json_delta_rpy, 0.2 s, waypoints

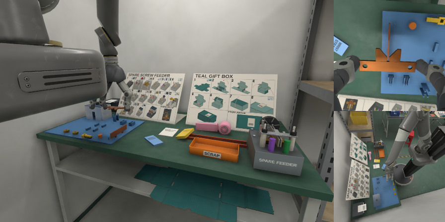R 470 186 951, 1 0 -100, -7 100 0, 91, tips 0 -61 176, 30 99 175, 0 54 178, -30 95 176. Base. Camera -99 -325 1130, 87 40 -27, 42 -91 -1

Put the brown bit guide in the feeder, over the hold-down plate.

{"arm": {"position": {"x": 2.0, "y": -50.2, "z": 13.7}, "rotation": {"roll": -0.3, "pitch": 0.3, "yaw": -0.1}, "grip": 0.50, "thumb": {"thumb_x": 0.0, "thumb_y": 9.4, "thumb_z": 0.1}, "index": {"index_x": 0.0, "index_y": 0.1, "index_z": 0.0}, "middle": {"middle_x": 0.0, "middle_y": -13.7, "middle_z": -0.9}, "ring": {"ring_x": 0.0, "ring_y": -0.2, "ring_z": 0.2}}, "base": {"forward": 0.0, "left": -0.1, "turn_left": 0.0}}
